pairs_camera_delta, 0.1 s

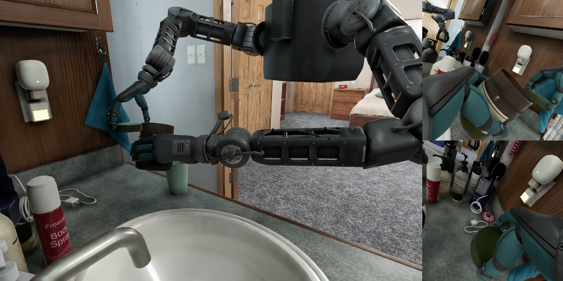R -249 -49 762, 1 98 20, -93 9 -37, 83, tips 15 -2 125, 21 95 126, 4 97 125, -13 93 122. L -141 23 633, -54 18 82, 84 12 53, 85, tips 16 0 125, 21 -102 125, 4 -98 126, -13 -99 122. Base. Camera 371, -2 -96 -29

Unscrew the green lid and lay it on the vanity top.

R: position x=-3 y=+53 z=+19 rotation rx=+2.2 ry=+1.5 rz=+0.1 grip=-15 thumb thumb_x=+2 thumb_y=+42 thumb_z=-3 index index_x=-1 index_y=-23 index_z=+0 middle middle_x=+1 middle_y=-14 middle_z=+0 ring ring_x=+1 ring_y=-6 ring_z=+0 | L: position x=+3 y=+10 z=-9 rotation rx=-1.1 ry=+1.9 rz=+0.8 grip=-15 thumb thumb_x=+2 thumb_y=-45 thumb_z=-5 index index_x=+1 index_y=+14 index_z=+3 middle middle_x=+0 middle_y=+14 middle_z=+0 ring ring_x=+0 ring_y=+8 ring_z=+1 | base forward=+0 left=+0 turn_left=+0.0
